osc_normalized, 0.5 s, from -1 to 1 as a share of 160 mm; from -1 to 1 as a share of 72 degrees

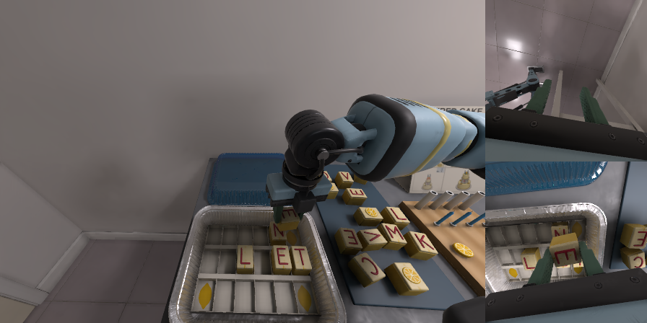R 417 -160 118, 1 0 -100, -5 -100 0, 43. L 353 382 158, 1 0 -100, 98 -19 1, 50. Base. Head -10 38. Camera 221 -16 453, 77 -14 -62, -18 -98 0

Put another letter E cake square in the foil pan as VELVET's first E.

[-0.119, 0.553, -0.009, -0.005, -0.001, 0.563, 0.23, 0.000, 0.000, 0.000, 0.000, 0.000, 0.000, 0.10, 0.000, 0.000, 0.000, 0.000, 0.000]
